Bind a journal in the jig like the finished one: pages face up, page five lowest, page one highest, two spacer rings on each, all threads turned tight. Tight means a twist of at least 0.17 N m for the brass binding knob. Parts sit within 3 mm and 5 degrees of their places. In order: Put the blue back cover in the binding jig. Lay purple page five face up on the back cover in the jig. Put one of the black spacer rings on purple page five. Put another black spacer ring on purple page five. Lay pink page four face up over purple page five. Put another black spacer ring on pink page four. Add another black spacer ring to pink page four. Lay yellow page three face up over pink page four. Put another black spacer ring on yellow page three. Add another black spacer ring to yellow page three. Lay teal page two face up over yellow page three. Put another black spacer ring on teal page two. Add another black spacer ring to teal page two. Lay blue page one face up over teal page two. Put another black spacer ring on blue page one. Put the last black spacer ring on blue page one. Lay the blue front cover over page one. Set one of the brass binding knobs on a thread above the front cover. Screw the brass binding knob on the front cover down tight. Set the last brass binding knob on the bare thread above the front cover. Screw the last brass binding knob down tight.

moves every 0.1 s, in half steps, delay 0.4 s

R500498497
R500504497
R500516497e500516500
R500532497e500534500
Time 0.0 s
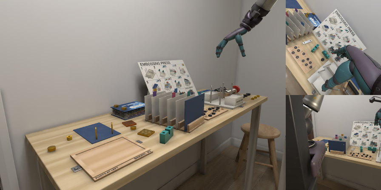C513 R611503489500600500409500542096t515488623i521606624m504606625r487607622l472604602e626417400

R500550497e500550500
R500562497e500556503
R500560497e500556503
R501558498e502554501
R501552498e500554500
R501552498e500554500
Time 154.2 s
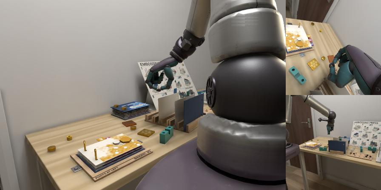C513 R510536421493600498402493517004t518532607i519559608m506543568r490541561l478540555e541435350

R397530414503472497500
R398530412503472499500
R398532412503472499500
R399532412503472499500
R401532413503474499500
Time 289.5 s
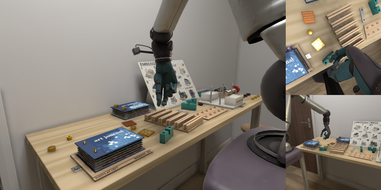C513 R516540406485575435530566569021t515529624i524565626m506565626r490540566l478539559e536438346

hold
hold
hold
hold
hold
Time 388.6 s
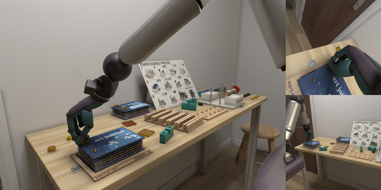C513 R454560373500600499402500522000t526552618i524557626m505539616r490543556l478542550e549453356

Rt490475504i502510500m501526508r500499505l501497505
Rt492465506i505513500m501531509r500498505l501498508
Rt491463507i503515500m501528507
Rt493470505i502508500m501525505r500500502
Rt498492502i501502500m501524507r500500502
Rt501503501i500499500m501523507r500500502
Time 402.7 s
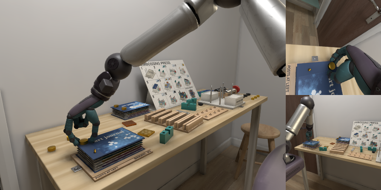C513 R454561374501600501401502483030t515525624i524570626m506570625r490540566l479540559e555461373

hold
hold
hold
hold
R501500498
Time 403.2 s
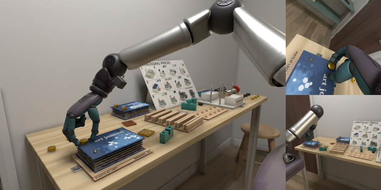C513 R454560374499600500414500449031t515524625i524570626m506570625r490540566l478539559e558475388

hold
R501500498
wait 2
Rt500506500i500493500m500495500
R505500497
Rt500505500i500493499m500495500
Rt500505500i500498499m500495500
Rt500505500m500499500
R503500499500502500500t500506500
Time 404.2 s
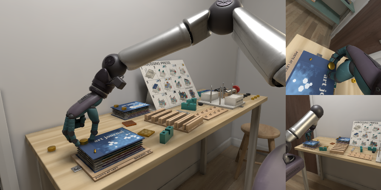C513 R454560374499600500414500449025t515527625i524566626m506567625r490540566l478539559e558476388

R503500499500506500500t501508498i499495499m500495498r500500499
R503500499500512500500t503523491i498487496m500486494r500500498l501501498
R503500499500522500500t505536483i497480493m499479491r500500497
R503498499500530500500t506539479i497478491m499478489r500500497l501500497
R503498499499536502500t506538480r500500497l500500498
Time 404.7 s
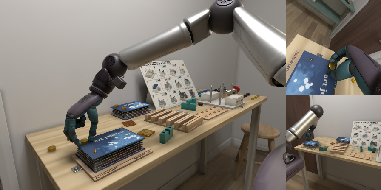C513 R454560374500600500413500450020t515531625i524565626m506566626r490540566l478539559e558475388

R501498498499538502500t507538480r500500497l500500498
R504498495500538500500t508538480i494481492r500500497l500501498
R504498495500538500500
R503498497500538500500t511538480r500501497l500501498
R503498499500538500500t513538480m494477489l500501498
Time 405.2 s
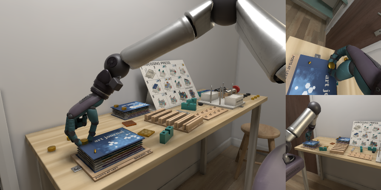C513 R454561374500600500406500467015t513533624i527562625m510564625r490540562l479539556e558470384

R503498499500540500500
R503498499500540500500t517538480r500501498l500501498
R503498499500540500500
R503498499500538500500t519539479r499501499
R503498499500526500500
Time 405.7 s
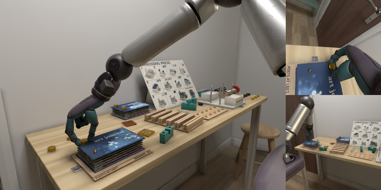C513 R454561374500600501400500493014t508534623i525561625m511564625r490541558l478541553e555461372

Rt519539479m494476488r499502499
hold
Rt519539478i496481492m498478489
Rm504493497
Rt513534480i494475490m501499500
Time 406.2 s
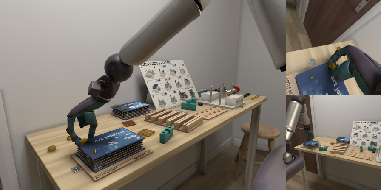C513 R454561373500600501402500517014t508533623i525561625m511564625r490542556l478542551e549454358

Rt510532482m500504503
R500500500
Ri493469487m500505504
hold
hold
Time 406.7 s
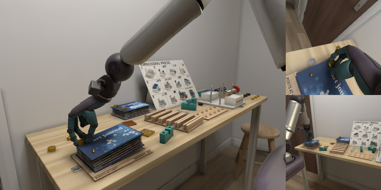C513 R455560374500600501402500519003t517538622i526568626m505545616r490543556l478542551e549453357

hold
hold
Rt506518493i491484495m500503502
Rt499500500i499500500m500500499
Rt500498500i501502500m500502501
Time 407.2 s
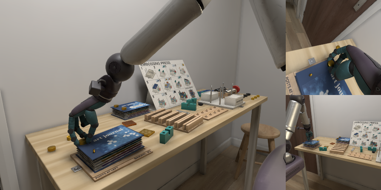C513 R455560374500600501402500519002t517538622i532565626m505545616r490543556l478542551e549453357

Rt501497499i502504499m500505501
R499498496t501490500i500509499m500517505r500499502l500499501
Rt500485501i497509500m501526509r501497503l500500503
Rt498484501i495502500m501532510r500499505l500499503
Rt498493501i495498500m502531508r500499504l501498506
Rt499500501i495497500m502518504
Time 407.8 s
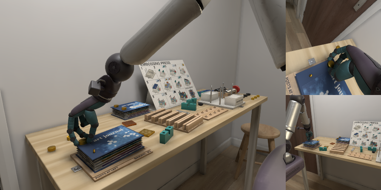C513 R455561374500600501402500519006t516534623i532568625m505544615r490543556l478542551e549453357

Rm500498501r500500502l500500503
Rm499491500r500500502l500500502
Rm499491499r500500502
Rr500500502
Rr500500502
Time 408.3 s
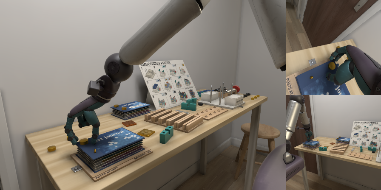C513 R454561373500600501402500519043t515520624i526573625m507582625r490541562l478539557e549453356

Rr500500502
hold
hold
hold
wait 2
R503498503
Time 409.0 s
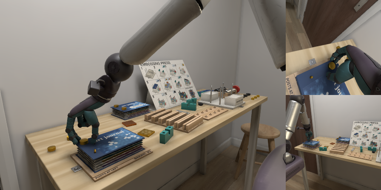C513 R454560374500600501402500519036t515521625i524572625m506572625r490541566l478539559e549453356

hold
hold
R504498501
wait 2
R501498498500490500500t500504499i499499500m500499500
R499498497500476500500t501513497i499494499m500494498r500500498l501500499
R498500499498454499500t500505500i500498500m500498500r500499500l501500500
R500498500498432499500t501512498i500494499m500494499r500500498l501500498
R501498503497410501500t499494501i500501500m500501501r500500501l500500501
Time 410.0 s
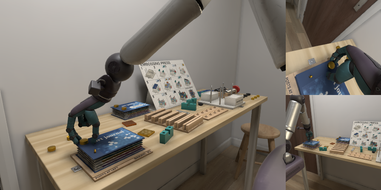C513 R455560374500600501402500518036t515521624i524572625m506572625r490541566l478539559e550453357

R501496503499398502500t499493501i500502501
R501496504499422504500t499491501m500503501
R501496504499456504500
R502498501t500499500
Rt500501500
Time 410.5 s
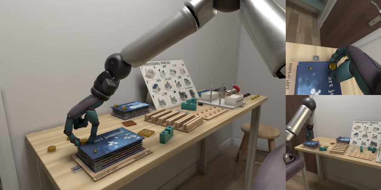C513 R454561373501600500403501476024t516528624i523568625m506568625r490540565l479539559e556463375

hold
Rt500501500
hold
hold
R501498498
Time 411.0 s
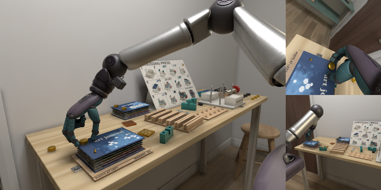C513 R454561374499600500413500451032t515523624i523570626m506570625r490540566l479539560e558475388

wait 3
R503498499t500505500i500494500m500495500
R504500499
Rt500504500i500493500m500495500
Rt500504500i500493500m500495500
Rt500504500i500498499m501500500
R504500499500502500500t499500500i500497499m500499500
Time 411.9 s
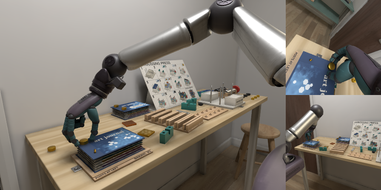C513 R454560374500600500413500451026t515526624i524567626m506567625r490540566l479539560e558475388

R504500499500506500500t501515496i499490497m500492497r500500499l500500499
R503500499500512500500t503529488i497482494m499484493r500500497l500500497
R503498499500522500500t505539481i496477491m499480490l501500497
R503498499500530500500r500500497
R503498499500536500500t507538481i496478491m499480490r500500497l501501498
